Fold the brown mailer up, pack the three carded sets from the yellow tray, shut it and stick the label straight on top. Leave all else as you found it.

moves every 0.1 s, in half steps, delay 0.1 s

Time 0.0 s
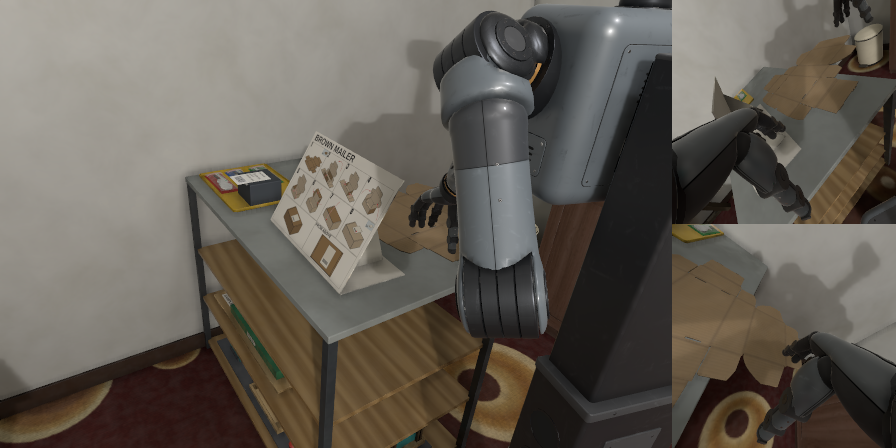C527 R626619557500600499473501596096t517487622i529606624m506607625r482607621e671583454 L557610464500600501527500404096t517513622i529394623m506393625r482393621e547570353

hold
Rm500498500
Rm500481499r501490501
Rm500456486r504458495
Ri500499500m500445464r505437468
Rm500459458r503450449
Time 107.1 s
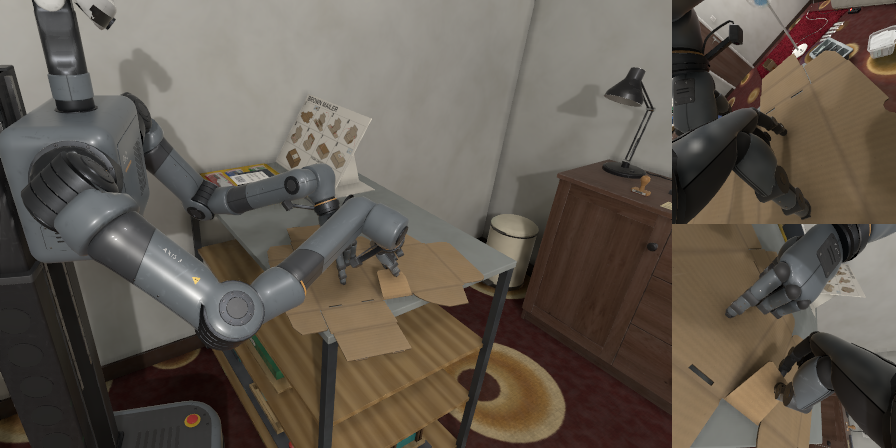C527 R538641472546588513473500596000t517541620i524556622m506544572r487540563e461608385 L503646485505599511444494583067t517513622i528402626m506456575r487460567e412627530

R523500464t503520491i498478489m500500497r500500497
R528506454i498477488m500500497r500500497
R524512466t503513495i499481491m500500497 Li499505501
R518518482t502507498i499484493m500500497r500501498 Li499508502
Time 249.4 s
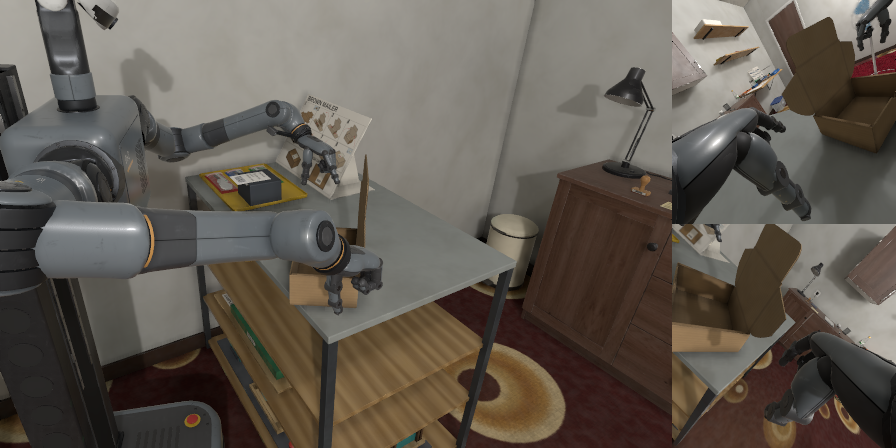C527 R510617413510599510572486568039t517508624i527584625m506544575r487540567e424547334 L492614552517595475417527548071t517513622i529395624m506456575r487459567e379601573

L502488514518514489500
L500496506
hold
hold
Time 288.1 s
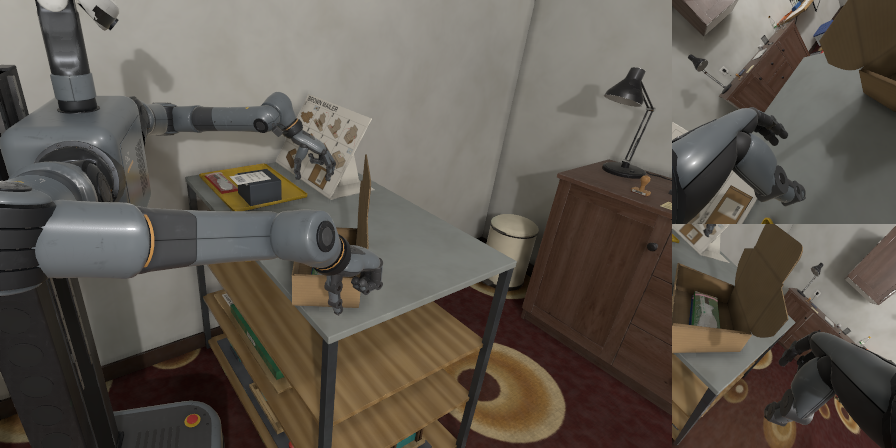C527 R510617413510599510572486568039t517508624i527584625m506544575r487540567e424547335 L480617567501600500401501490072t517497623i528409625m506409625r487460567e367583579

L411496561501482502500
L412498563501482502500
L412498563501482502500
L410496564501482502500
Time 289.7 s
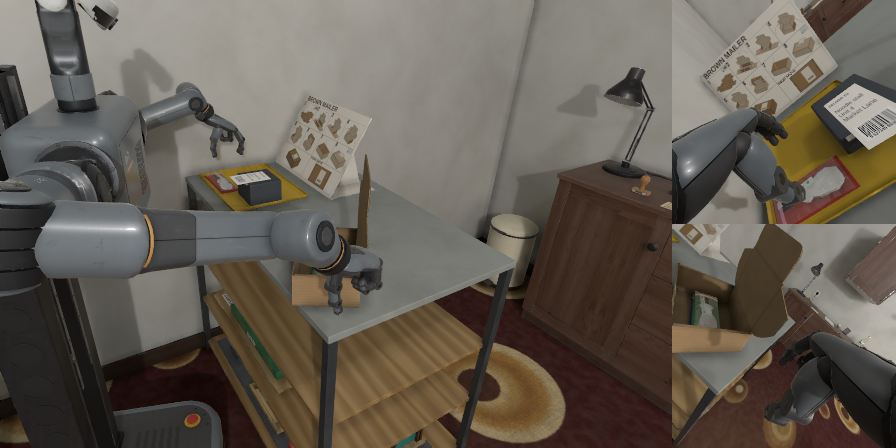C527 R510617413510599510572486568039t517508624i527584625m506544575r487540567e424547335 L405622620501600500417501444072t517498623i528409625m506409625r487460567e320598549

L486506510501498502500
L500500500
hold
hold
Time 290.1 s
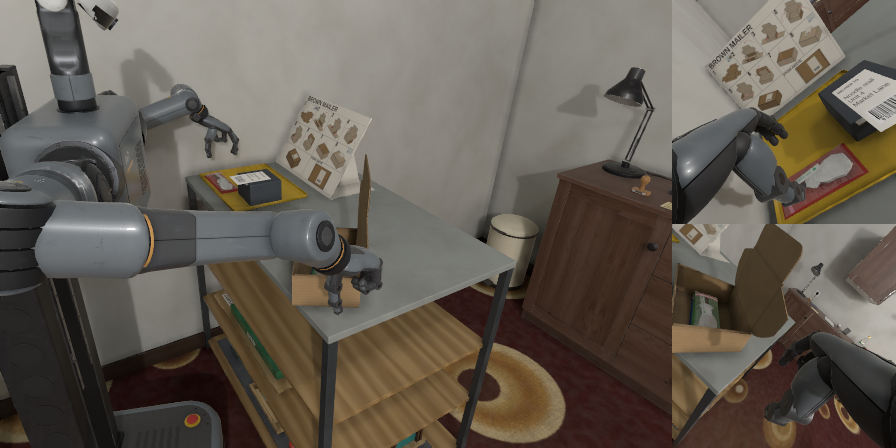C527 R510617413510599510572486568039t517508624i527584625m506544575r487540567e424547335 L403623622501600501417501444072t517498623i528409625m506409625r487460567e320598549

hold
L496542501500502500500
L494582500500504500500
L492590500
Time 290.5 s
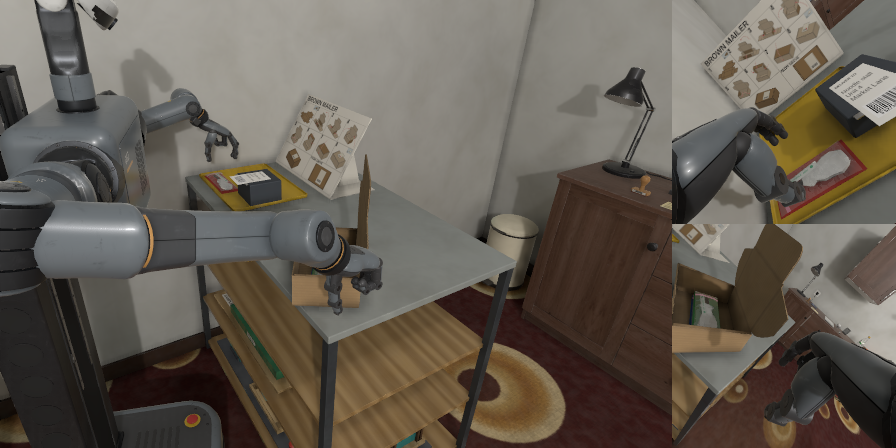C527 R510617413510599510572486568039t517508624i527584625m506544575r487540567e424547335 L402632622501600500417501445072t517498623i528409625m506409625r487460567e320600546

L494578500500502500500
L496556499
L499536498
L502518499
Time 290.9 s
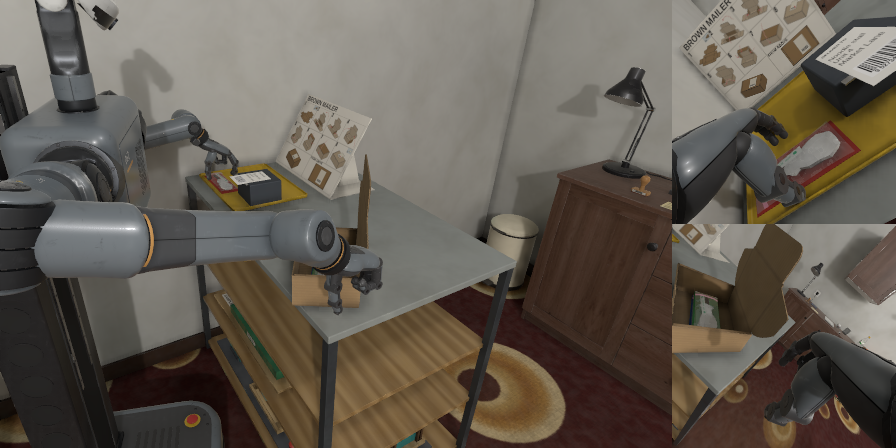C527 R510617413510599510572486568039t517508624i527584625m506544575r487540567e424547335 L402645622500600500416501446072t517498623i528409625m506409625r487460567e321604543

L505506503
L511502509
L518500513
L518500511
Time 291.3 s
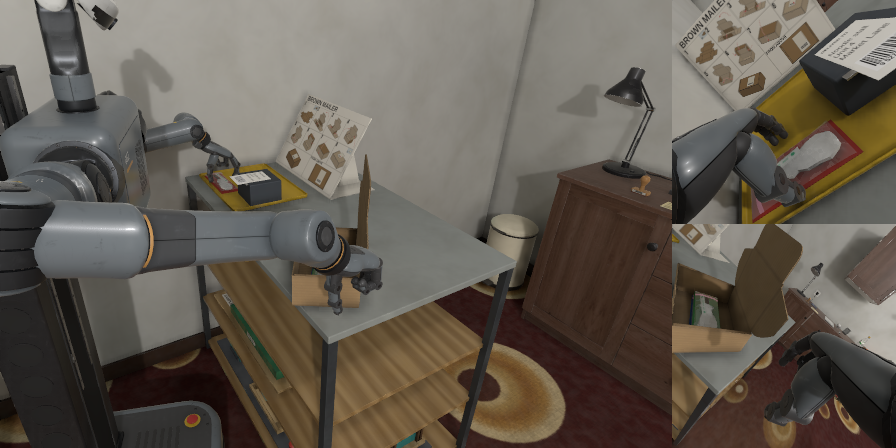C527 R510617413510599510572486568039t517508624i527584625m506544575r487540567e424547335 L404646623501600500416501446072t517498623i528409625m506409625r487460567e323605546

L515500508
hold
hold
L500500500
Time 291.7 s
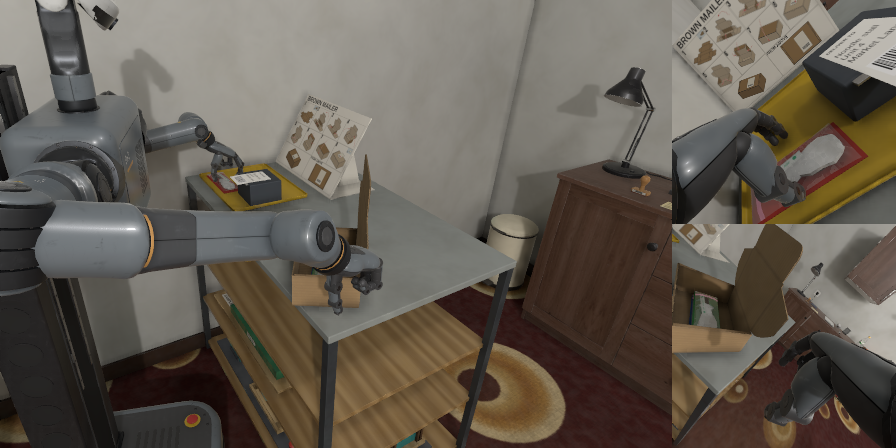C527 R510617413510599510572486568039t517508624i527584625m506544575r487540567e424547335 L406646624500600500416501446072t517498623i528409625m506409625r487460567e324605547

L500500500
L495504497
L490508495
L492512494
L494514495
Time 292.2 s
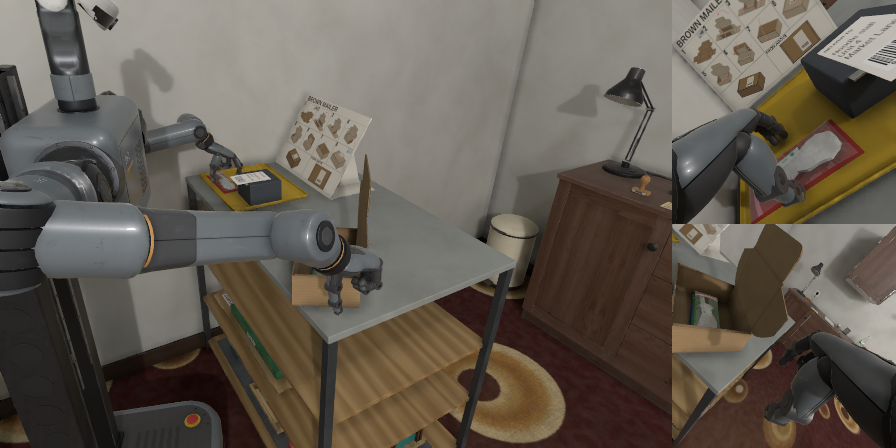C527 R510617413510599510572486568039t517508624i527584625m506544575r487540567e424547335 L405647624501600500416501445073t517498623i528409625m506409625r487460567e323605546

L498512499
hold
hold
Lt500496500i500502500m500503500
Lt500490500i499507500m500508500
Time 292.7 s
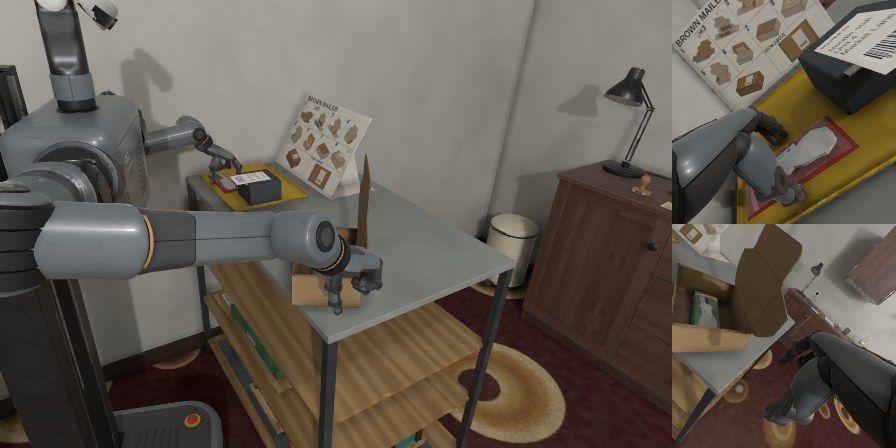C527 R510617413510599510572486568039t517508624i527584625m506544575r487540567e424547335 L404648623501600501416501446072t517498623i528409625m506409624r487460567e323606545

Lt500487500i499511500m500512500
Lt500487500i499511500m500512500
Lt500499500i499511500m500500501
Lt500496500i500499500m500501500
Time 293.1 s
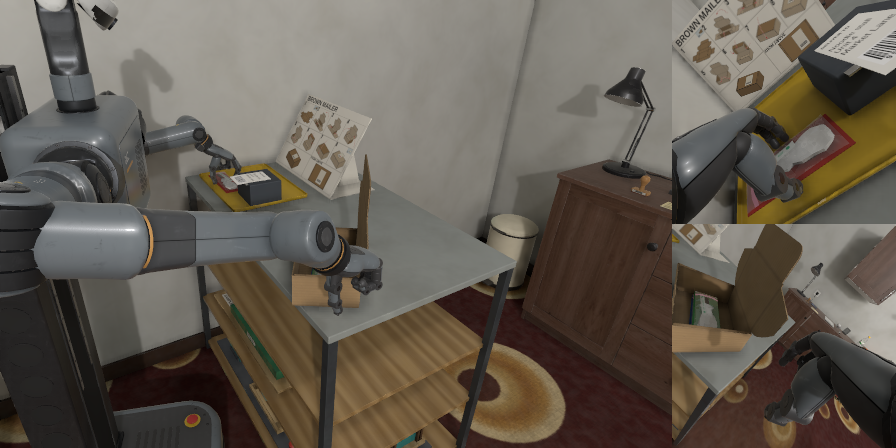C527 R510617413510599510572486568039t517508624i527584625m506544575r487540567e424547335 L404648623501600501416501446058t517491623i527417625m506417625r487460567e323606545

Lt501491500i500499500m500502499r500500497
Lt501488500i500499500m500503499
Li500503499m500505499r500500497
Li500504500r500500497
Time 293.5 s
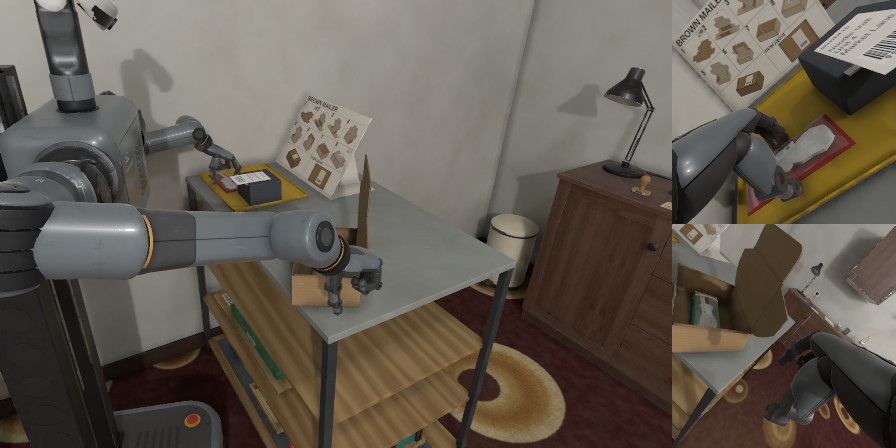C527 R510617413510599510572486568039t517508624i527584625m506544575r487540567e424547335 L404648623501600501416501446058t517490624i527416625m506416624r487460564e323606545

Lr500500497
Lt501489499r500500497
hold
L500504500r500500497
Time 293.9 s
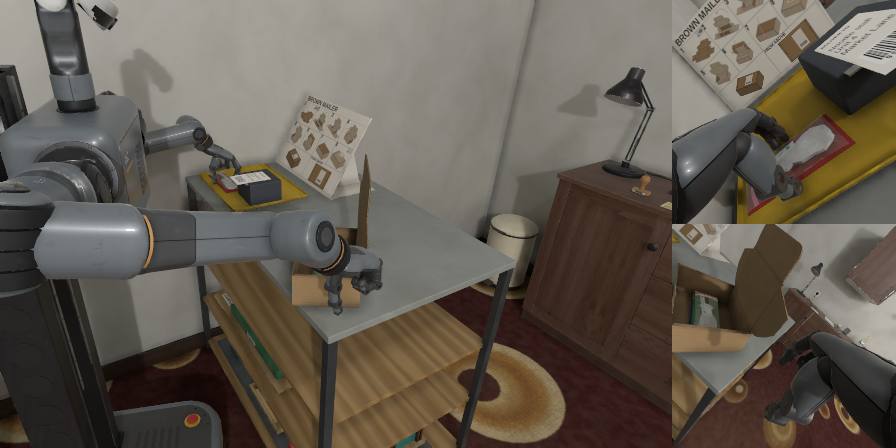C527 R510617413510599510572486568039t517508624i527584625m506544575r487540567e424547335 L404648623501600501416501446057t517490623i527416625m506417624r487460560e323606545

L500490500
L501470502
L502438501t500491500r500499499
L502414499
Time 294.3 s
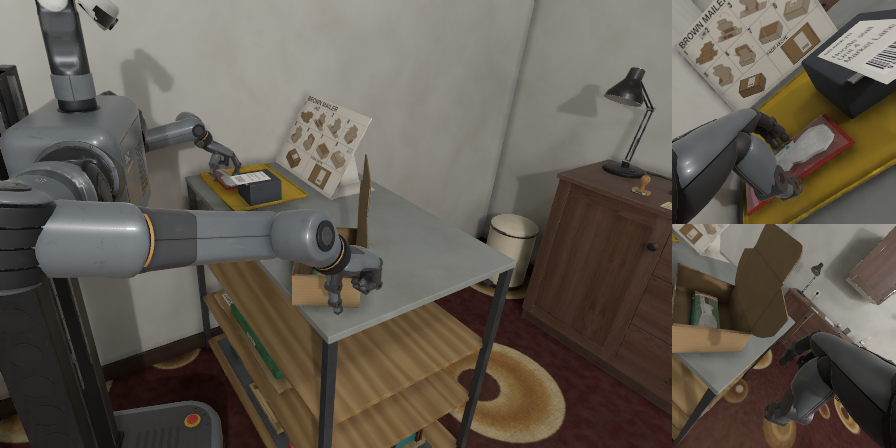C527 R510617414510599510572486568039t517508624i527584625m506544575r487540567e424547335 L404641624501600501416501446057t517489623i527416625m506417624r487460558e322604546

L499404498e493466519
L502408499m500506499r500499499e495466520
L505428496
L514452490500502500500
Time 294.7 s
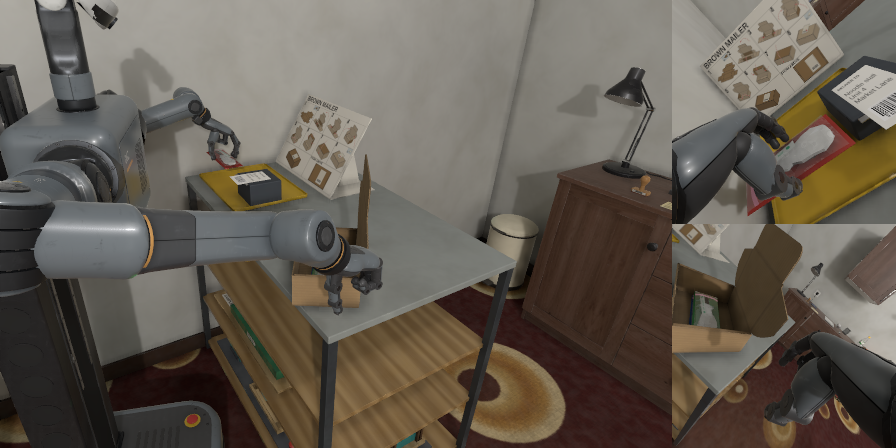C527 R510617413510599510572486568039t517508624i527584625m506544575r487540567e424547334 L405622623501600501416501446057t516490624i527416625m506417624r487458557e322597550

L538470472500508500500
L564482454500512500500
L578492444500514500500
L584498438500516500500
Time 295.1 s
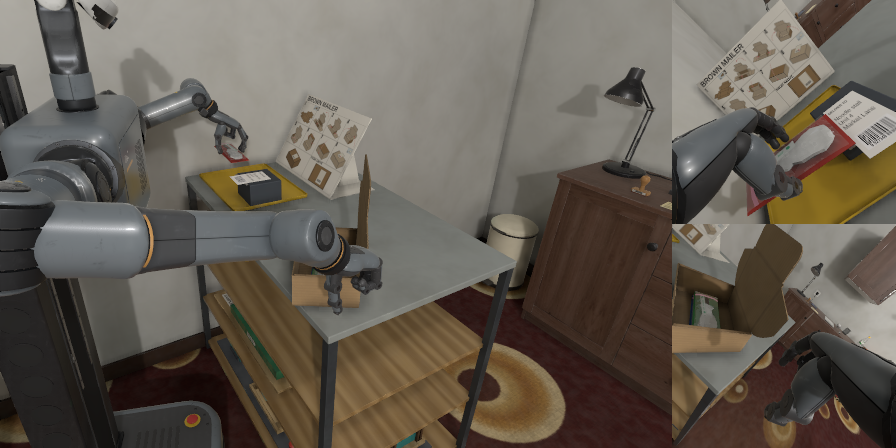C527 R510617413510599510572486568039t517508624i527584625m506544575r487540567e424547334 L417617614500600501412501452057t516490624i527416625m506417624r487458557e325596554

L585502436498516499500
L584502436499516498500
L584500438500516500500e533486536
L584500438500516500500e541480540
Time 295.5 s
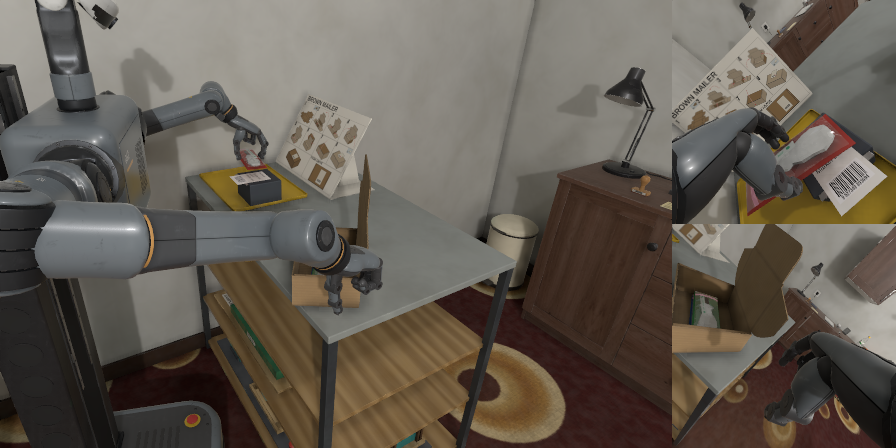C527 R510617413510599510572486568039t517508624i527584625m506544575r487540567e424547334 L436618600500600501407500464057t516490624i527416625m506417624r487458557e332594562

L584500436499514498500
L584500436499514498500
L584500438499516498500
L584498438499516498500
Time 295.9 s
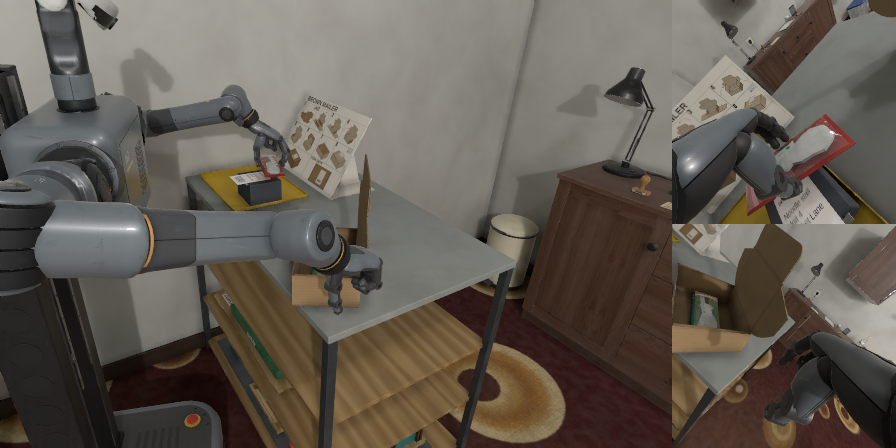C527 R510617413510599510572486568039t517508624i527584625m506544575r487540567e424547335 L454618586501600501403501475057t516490624i527416625m506417624r487458557e343590570

L584500438499516498500
L584500438500516500500
L586500438498516499500
L584500438498514499500
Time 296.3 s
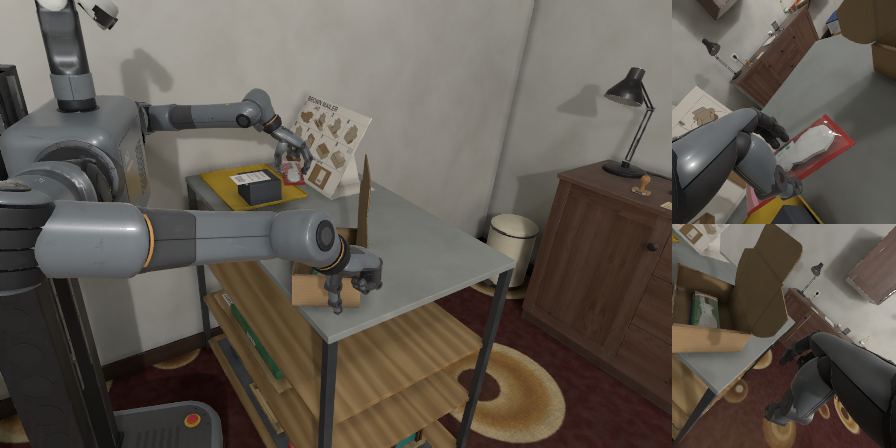C527 R510617413510599510572486568039t517508624i527584625m506544575r487540567e424547335 L473618572500600500401500487057t516490624i527416625m506417624r487458557e360584578

L584498438499514498500
L584498436499516498500
L577500428499516498500
L563502417499514498500
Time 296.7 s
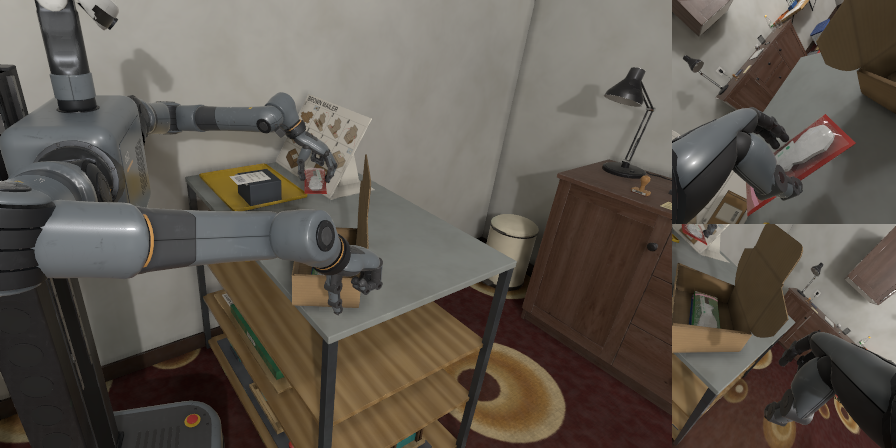C527 R510617413510599510572486568039t517508624i527584625m506544575r487540567e424547335 L491617558500600500400500498057t516490624i527416625m506417624r487458557e379586579

L546502406499510498500
L529502398
L513504394499500498500
L502504393
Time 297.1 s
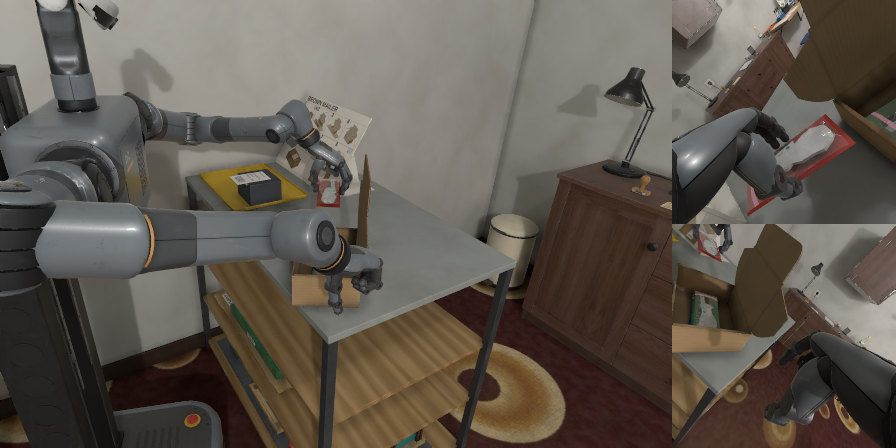C527 R510617413510599510572486568039t517508624i527584625m506544575r487540567e424547334 L498618536501600501400501502057t516490624i527416625m506417624r487458557e393593575

L499504396
L499504396
L499506394
L500506394
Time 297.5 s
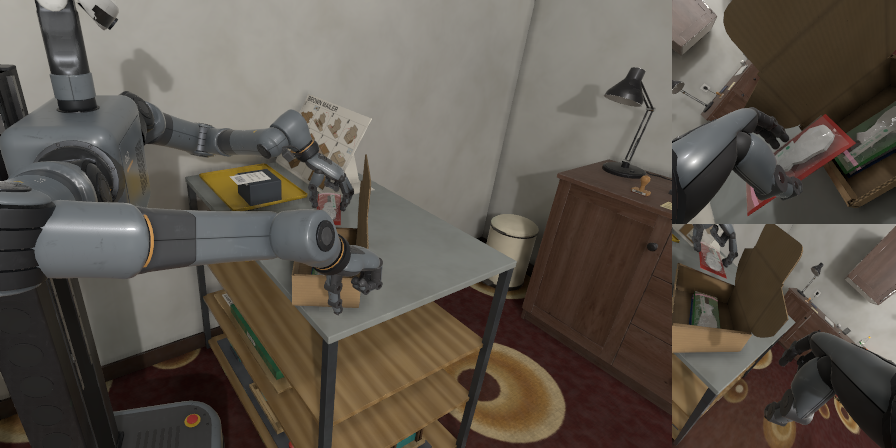C527 R510617413510599510572486568039t517508624i527584625m506544575r487540567e424547334 L498619512501600501400501502057t516490624i527416625m506417624r487458557e405599568

L500504394
L499504394
L499504394
L499504404e554508449
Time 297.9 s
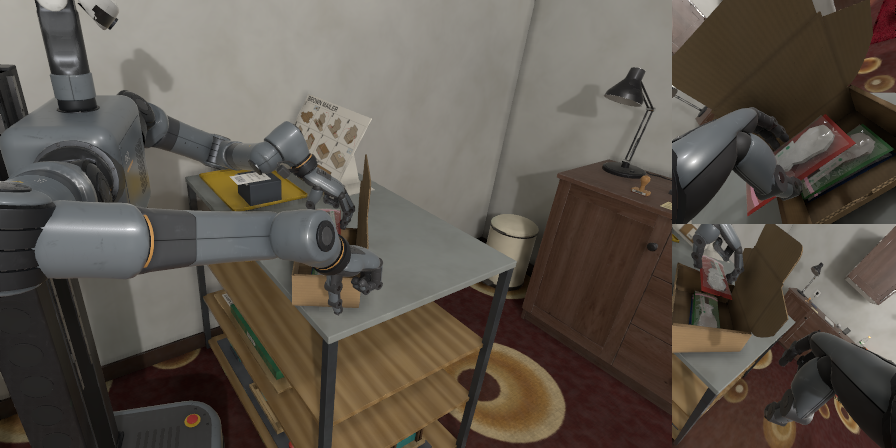C527 R510617413510599510572486568039t517508624i527584625m506544575r487540567e424547334 L497620489501600501400501502057t516490624i527416625m506417624r487458557e418603557

L499502440e533500470
hold
L500500500
hold
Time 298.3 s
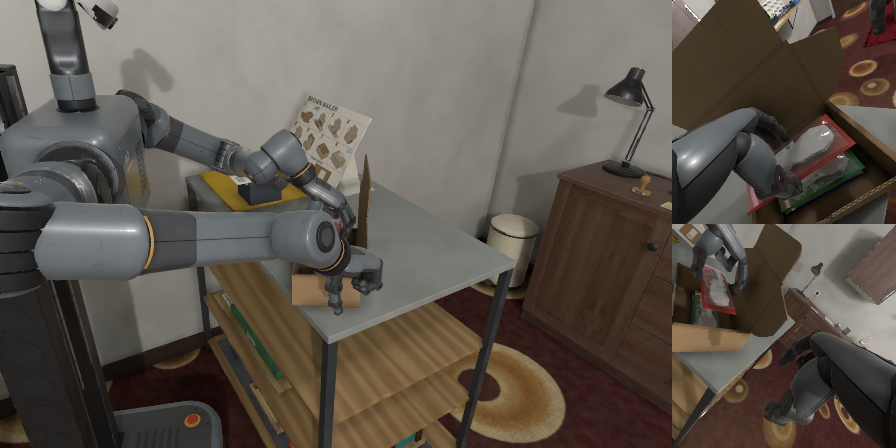C527 R510617413510599510572486568039t517508624i527584625m506544575r487540567e424547334 L497621481501600501400501502057t516490624i527416625m506417624r487458557e423603553

hold
hold
L500536500
L500572500
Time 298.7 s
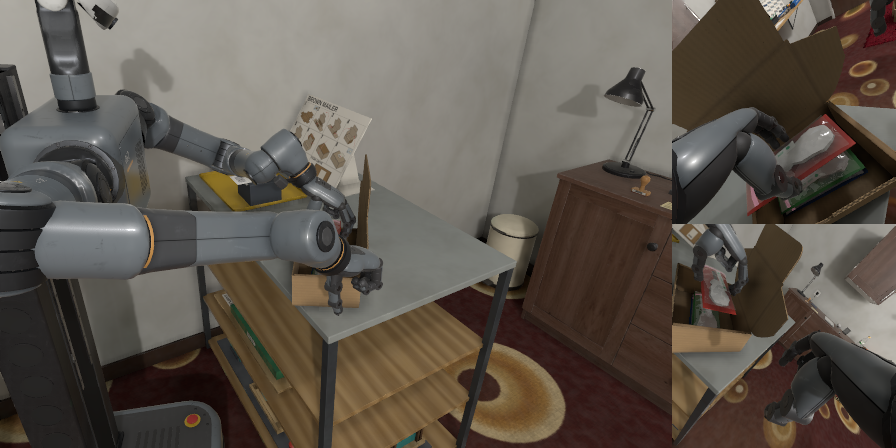C527 R510617413510599510572486568039t517508624i527584625m506544575r487540567e424547334 L498624481501600501400501502057t516490624i527416625m506417624r487458557e421604553

L498576501
L498562501
L500548500
L500538500t501493500i500503500m500504500r500499500
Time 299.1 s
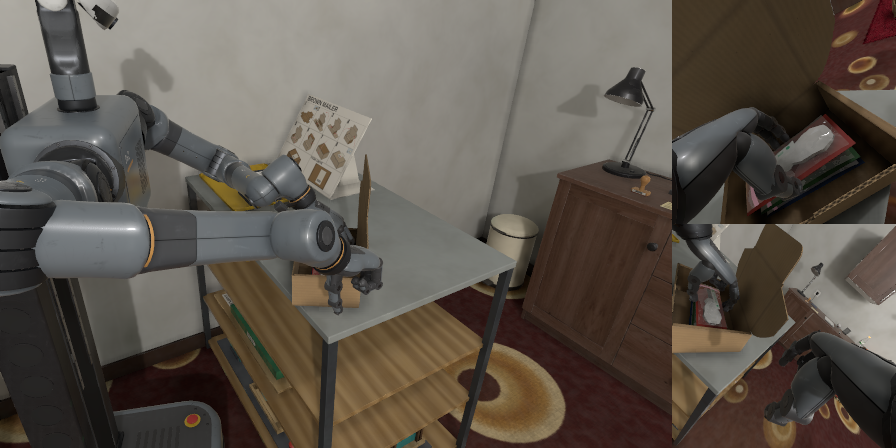C527 R510617413510599510572486568039t517508624i527584625m506544575r487540567e424547334 L498638481501600501400501502057t516490624i527416625m506417624r487458557e417609552

L500520500t500498500i500501500m500501500
Lt500501500i500499500m500499500r500501500
Lt500501500i500498500m500499500r500501500
Lt500502500i500498500m500498500
Lt500502500i500498500m500498500
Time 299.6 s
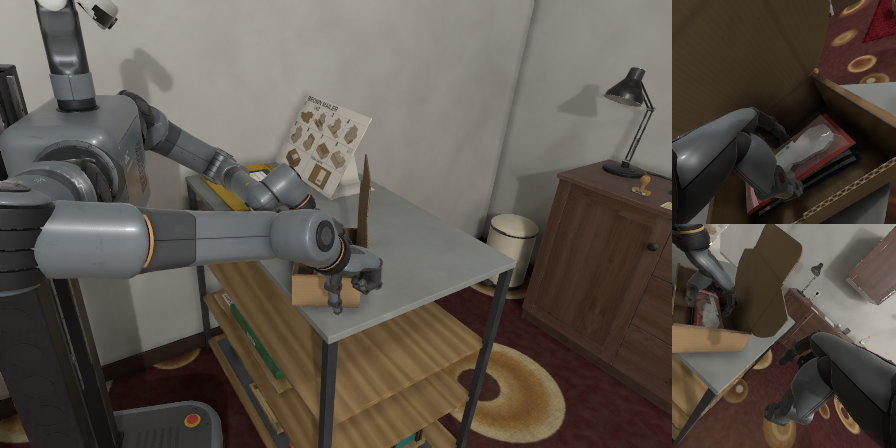C527 R510617413510599510572486568039t517508624i527584625m506544575r487540567e424547334 L498640481501600500400501502060t516492624i527414625m506415625r487458557e416610552

Lt500506500i501495500m500494500r500500502
Lt500507500i501494500m500493500r500501505
Lr500501505
Lr500501506
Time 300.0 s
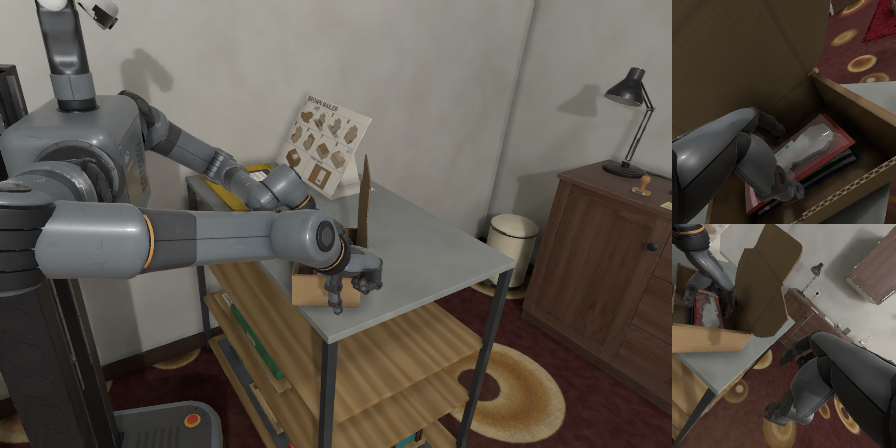C527 R510617413510599510572486568039t517508624i527584625m506544575r487540567e424547334 L498641481501600500400501502072t516498624i528409625m506409625r487459560e416610552

Li500499500r500501505
Lr500500504
Lt501500500
hold
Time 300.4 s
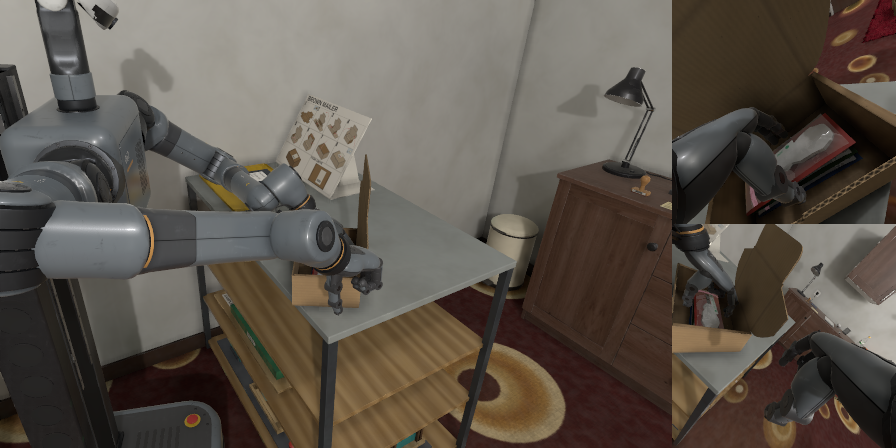C527 R510617413510599510572486568039t517508624i527584625m506544575r487540567e424547334 L498641481501600500400501502075t517499624i528408625m506407625r487460566e416610552

hold
L498470501
L499440504e515478508
L500420515e518468513
L500412527498500501500t500498500i500501500m500503500
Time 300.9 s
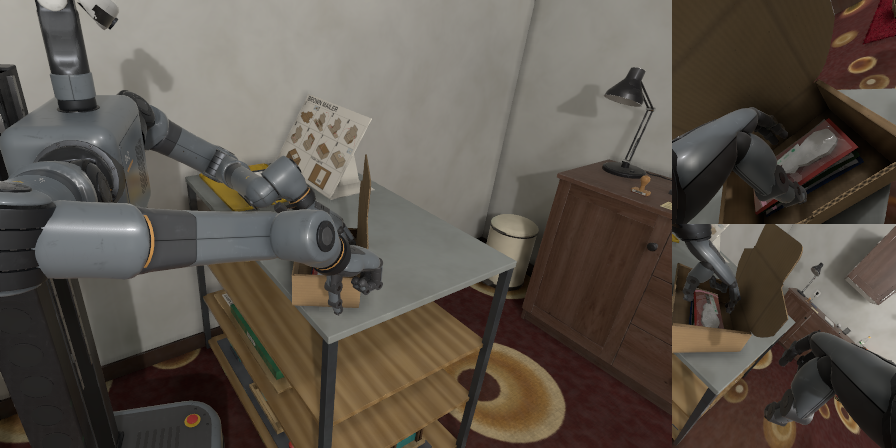C527 R510617413510599510572486568039t517508624i527584625m506544575r487540567e424547334 L498632482501600500400501502075t517499624i528408625m506407625r487460566e419606554

L502424551492500500500t500492500i499507500m500508500
L507442575484500501500t500489500i499510500m500512500
L510456593480500502500t500489500i499510500m500512500
R499498502501502502500t500502500i500498500 L512462599478500502500t500490500i499510500m500512500
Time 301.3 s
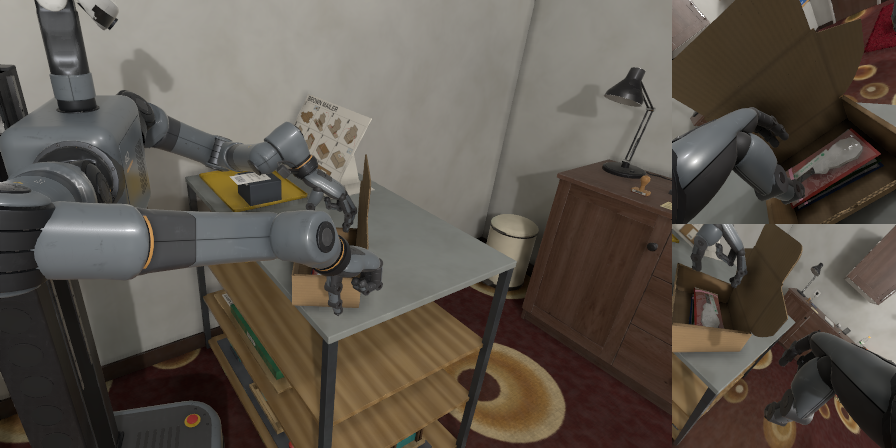C527 R510617413510599510572486568039t517508624i527584625m506544575r487540567e424547334 L499617494501600492400501502058t517491624i527416625m506417625r487460566e412601562

R499492504508512506500t500508500i499493500 L512464601477498500500t500490500i499511500m500505500
R500484506515524510500t500511500i499489500 L512464601479498500500t500492500i500505500m500505500
R498480507518528513500t500510500i499490500 L510464599479500500500t500498500i500504500m500503500
R496480509520528513500t500507500 L510466599480500502500t500501500m500501500
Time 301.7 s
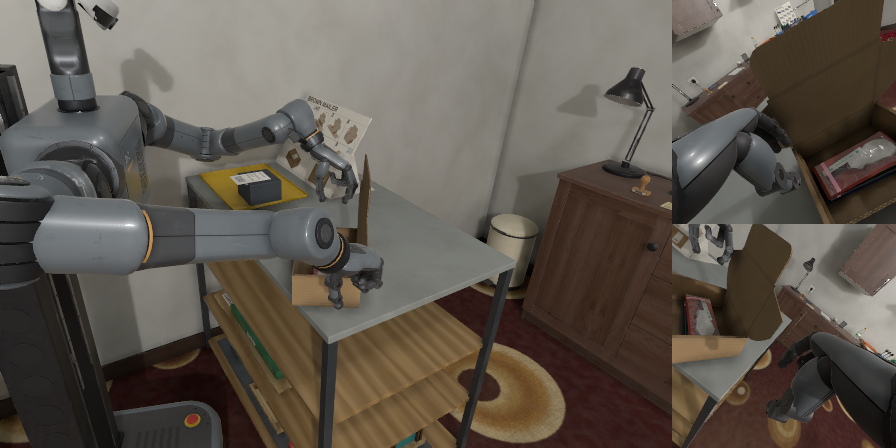C527 R510614415506598517580485558026t517517624i526575625m506544575r487540567e423543335 L501609516500597475400501502038t517480624i526426625m506426625r487460566e401598570

R496480509520530513500t500501500 L512466601480500502500t500497499i500504499m500502499
R498482509519530515500t500498500i500499500 L513466596479500500500t500498500i500501500m500501500
R498482509519528515500t500501500 L514468583481498499500t500497500i500502500m500502500
R496482509520528513500 L513474565484498501500t499500500i500499500m500500501
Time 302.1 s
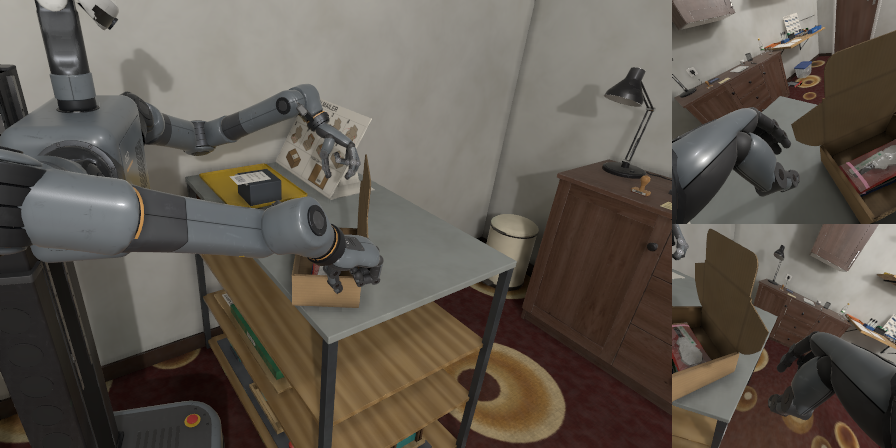C527 R509610417501595531592487536022t517519624i526571625m506544575r487540567e422537337 L504601537500592460400501502034t517479624i526428625m506428624r487460566e398595572

R496482507520530513500 L513482538488500501500
R496482509519530515500 L515488510492502500500
R498482509519528515500 L528490481492506500500
R503482512520526513500 L543488461492508500500
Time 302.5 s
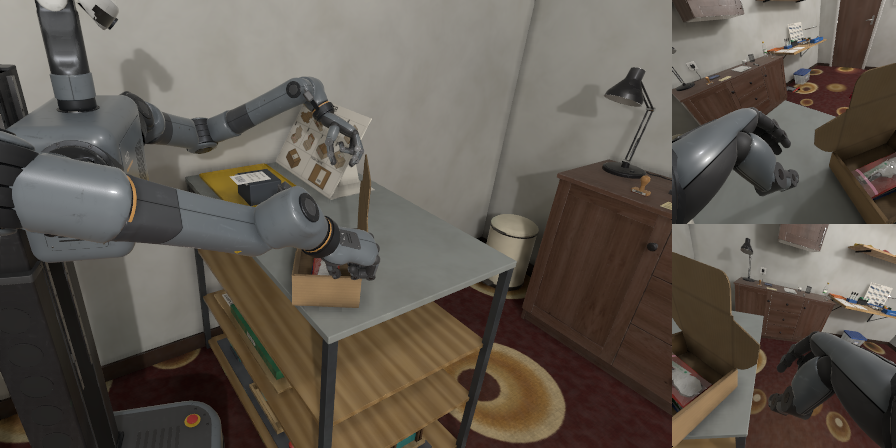C527 R508606420500590544599494514020t517521624i526571625m506544575r487540567e420534338 L507597543499587451400500503034t516479623i526428625m506428625r487460566e403594571

R517476522515518510500 L552488443490508501500t501500500
R528468533512508507500 L551492437490508501500
R536468539509498504500 L537504448494506500500
R539472543506492500500 L518516461496502499500
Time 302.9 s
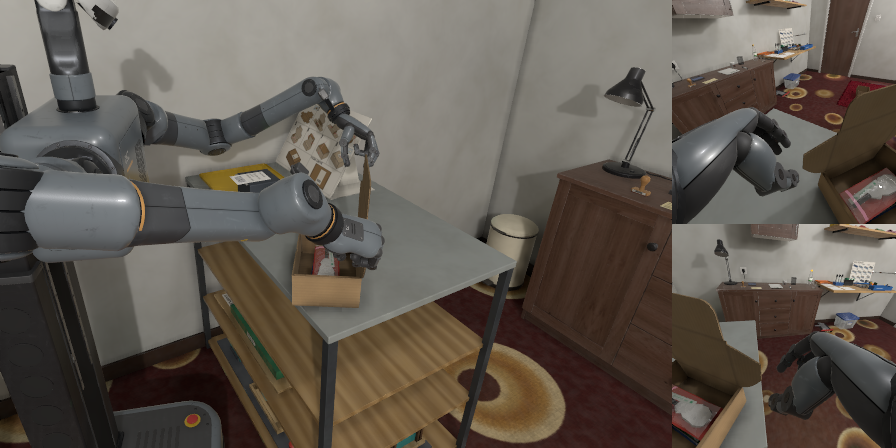C527 R513600426499584554600500502019t517521624i526571625m506544575r487540567e426550334 L517595530494584445400500510034t517479624i526428625m506428625r487460566e414594565

R527488536502492499500 L504530470
R513504530500496500500 L496542472500500500500
R502524529 L494546473
R498540530 L495542470
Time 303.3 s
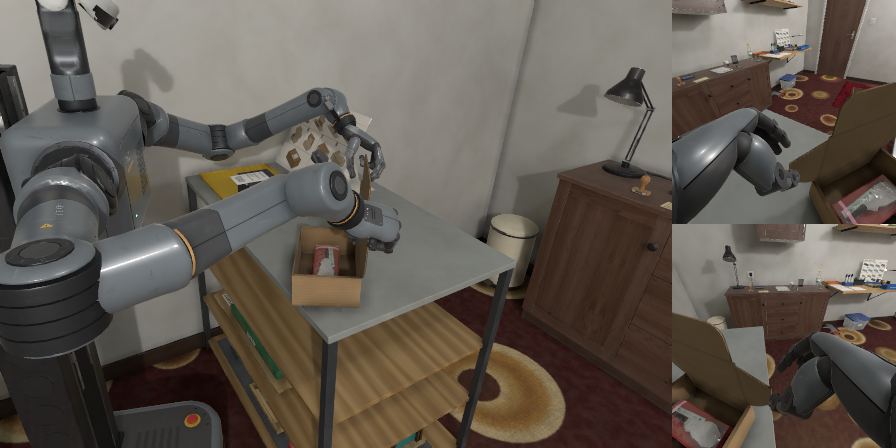C527 R518599433496583556600500507019t517521624i526571625m506544575r487540567e435565336 L518602524494583445401500510034t517479624i526428625m506428625r487460566e413598563

R496548530 L498528480
R498544530
R497528520
R498508507
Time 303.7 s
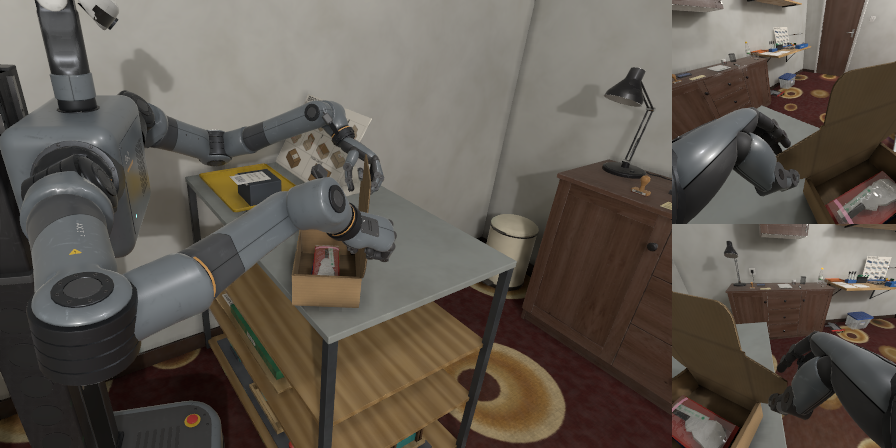C527 R517608440496583556600500507019t517521624i526571625m506544575r487540567e439575338 L518607520494583445401500510034t517479624i526428625m506428625r487460566e413600563

hold
hold
hold
hold
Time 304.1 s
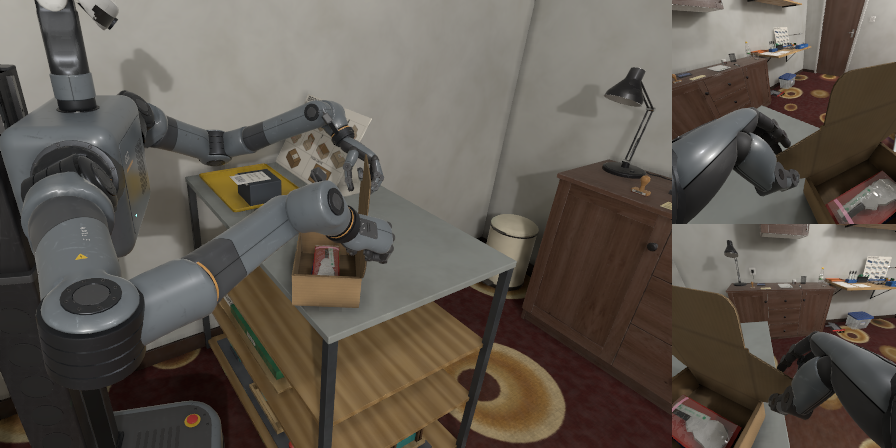C527 R517608440496583556600500507019t517521624i526571625m506544575r487540567e439575338 L518607520494583445401500510034t517479624i526428625m506428625r487460566e413600563

Rt500505500i500494500 Lt500495500i500505500m500506500
hold
Rt500505500i500493500 Li500505500m500506499
Rt500505500i500493500 Lt500496500i500505500m500506499
Rt500504500i500493500 Lt500496500i500505500m500506500
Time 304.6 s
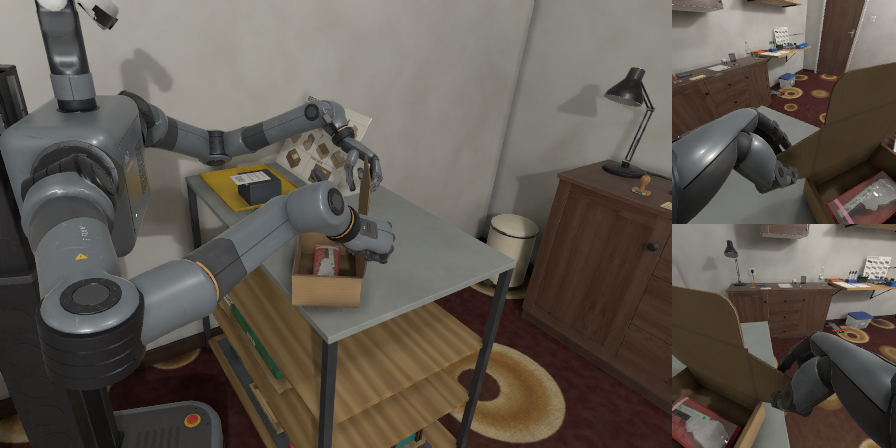C527 R517608440496583556600500507011t517527624i525564625m506544575r487540567e439575338 L518607520494583445401500510024t517474624i525433625m506434625r487460566e413600563

Rt500505500i500493500 Li500505500
Rt500505500i500493500 Lt500496500i499505500m500505500
Rt499505500i499493500 Lt500496500i499505500m500505500
Rt500505500i500493499 Lt500496500i499506500m500505500
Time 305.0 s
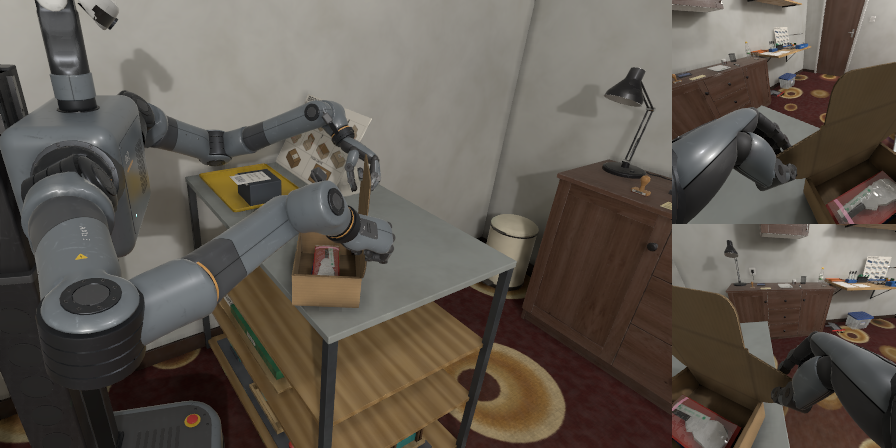C527 R517608440496583556600500507001t517532624i524556626m506544575r487540567e439575338 L518607520494583445401500510013t517469624i525439625m506441625r487460566e413600563

Rt500505500 Lt500496500i499506500m500505500
Lt499495500i499506500m500505500
Rt500505498i499493498 Lt499495500i500505500
Rt501510496i499488495m500500497r500500497 Lt500495500
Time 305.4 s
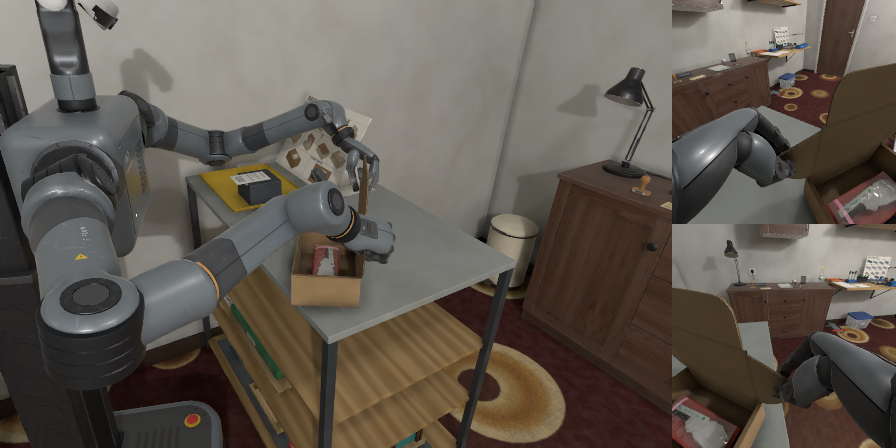C527 R517608440496583556600500507000t517536624i524553626m506544575r487540567e439575338 L518607520494583445401500510001t517465624i524446625m506447625r487460566e413600563

Rt502513495i499484493 Lt501497499i500503499m500502499
Ri499486494m500500497r500500497 Lt501492497i500505497m500505497r500500498
Rm500500497r500500497 Lt501487495i499507497m500507496r500500497
Rm500500497r500500497
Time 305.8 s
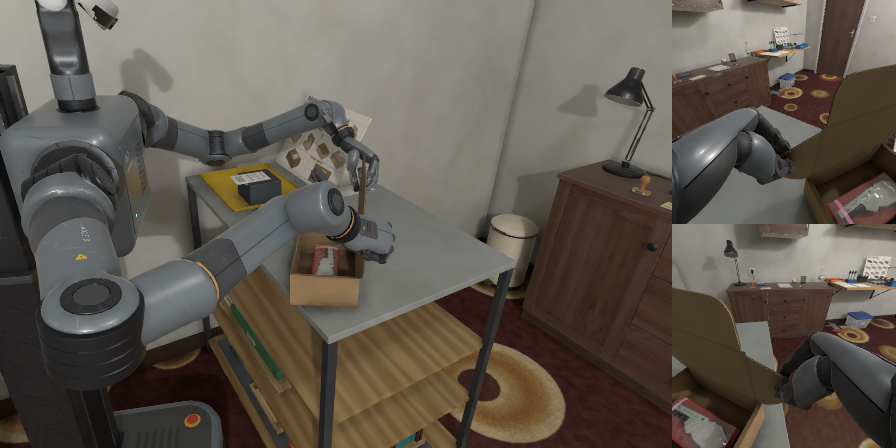C527 R517608440496583556600500506000t517536623i524551625m506544571r487541563e439575338 L518607520494583445401500510000t517463624i524448625m506448625r487459565e413600563

Rm500500497r500500497 Li499507497r500500497
Lr500500497
Rm500500497r500501497 Lt502487496
Lr500500497
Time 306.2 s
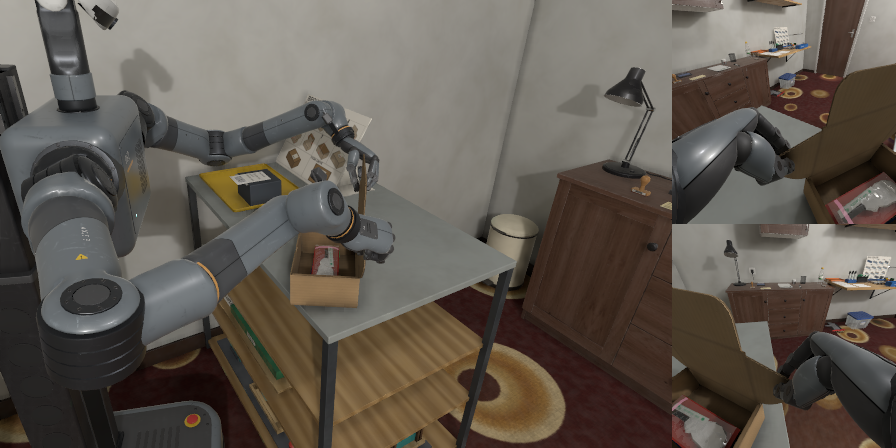C527 R517608440496583556600500506000t517536623i524551625m506544567r487541559e439575338 L518607520494583445401500510000t517463623i524448624m506448624r487459561e413600563

hold
Rm500500497r500501498
L501498502r500499498
hold
hold
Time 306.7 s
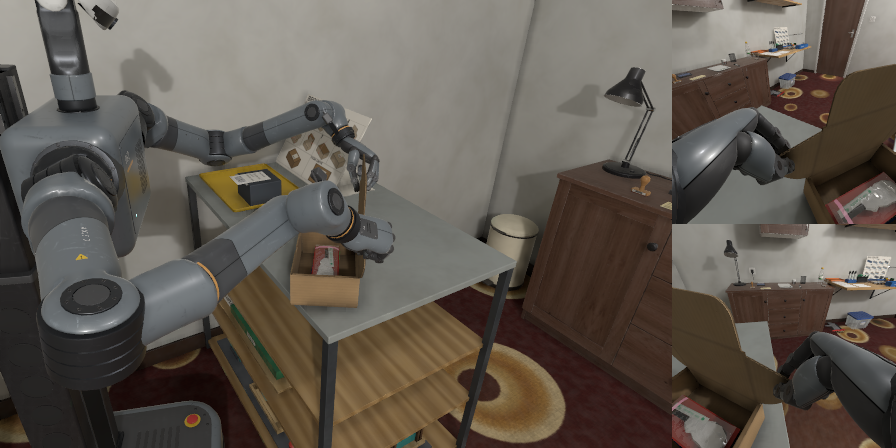C527 R517608440496583556600500506000t517536623i524551625m506544564r486542556e439575338 L518607520494583445401500510000t517463623i524448624m506448624r487458557e413600563

Lr500499499
hold
L496500501500498500500
R493500498502510499500 L485498498498484501500
R487502498504520501500 L472498498496470499500
R484500501504524501500 L468498497496464499500
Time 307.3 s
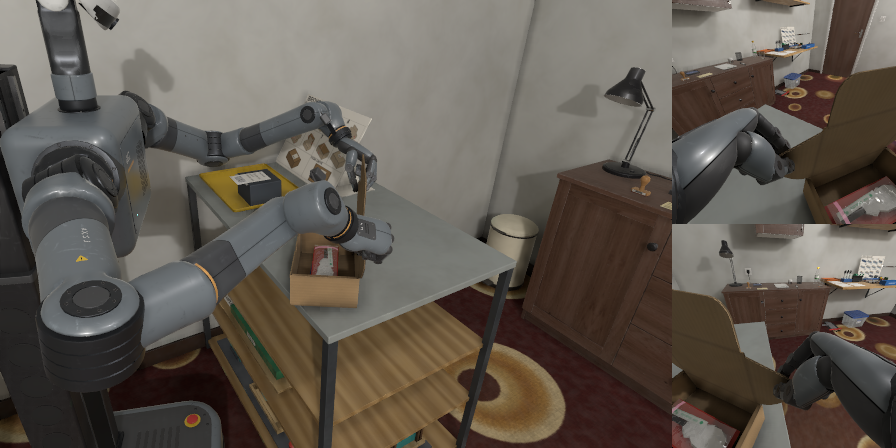C527 R516609440501582557600500499000t517537623i524551625m506544564r486542556e438576338 L516607520501582443400500498000t517463623i524448624m506448624r486458557e407602564

R485500506504526499500 L472498496496464499500
R489502512504526499500e507526508 L475500493496464499500
R489502513504524501500 L476502490496464499500
R490500517506524498500 L477502484496464499500
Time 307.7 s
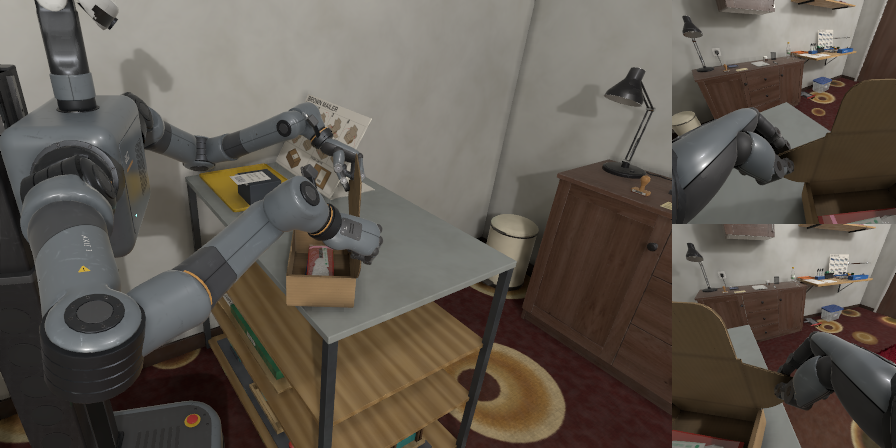C527 R514609441512581558598500479000t515538623i524550625m506544564r486542556e439581339 L510607520518581444405501470000t515463623i524449624m506447625r486458557e398607565

R487502520506524498500 L477500479494464500500
R488502522506524498500 L479500477493464498500t504488496i500506498m500509496
R491500526504524499500 L480502475495464497500
R493500527504524499500 L482502474495464497500
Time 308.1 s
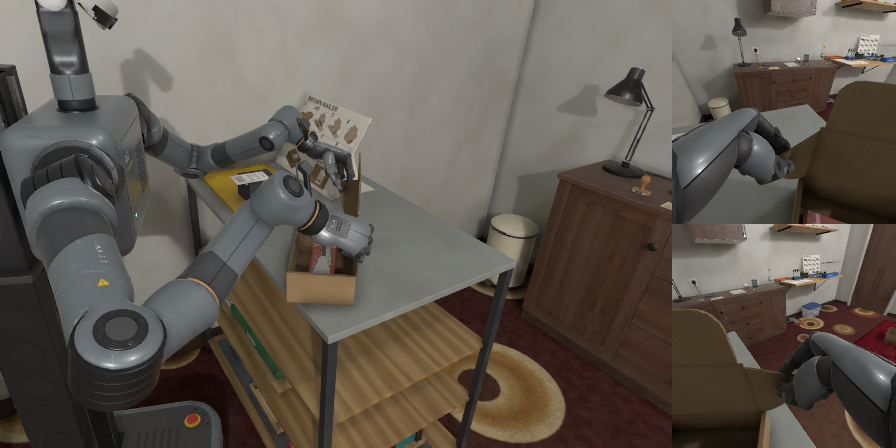C527 R513609444525579557592500460000t514539622i524551625m506544564r486542556e443589344 L506606518535578449417500444000t517463623i524446625m506450624r486458557e395613562

R493500527506524498500 L485502475495464497500i499509497m500504498e508520479
R493500527505524496500 L486502473498464499500
R495500526503524497500t506509497m500501500r500501500 L487502470498466499500
R496502528504524499500 L491500467497466497500
